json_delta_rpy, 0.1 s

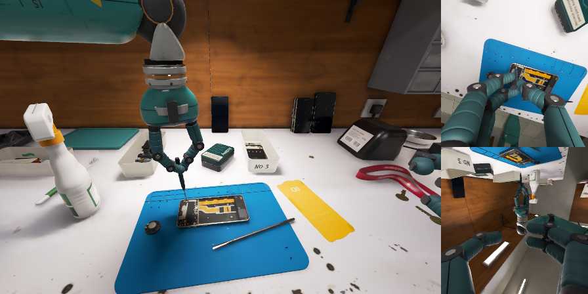R 338 -222 932, 50 87 0, -87 50 -1, 33, tips 0 -26 130, 12 25 131, -12 24 131. L 464 78 864, 1 1 -100, 33 -94 0, 0, tips 0 9 145, 12 -7 147, -12 2 144. Base. Head -1 29. Camera 198 -1 1047, 88 -1 -48, -1 -100 0

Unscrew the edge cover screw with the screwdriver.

{"left": {"position": {"x": -0.1, "y": -0.7, "z": -0.5}, "rotation": {"roll": 0.0, "pitch": 0.0, "yaw": 8.5}}}
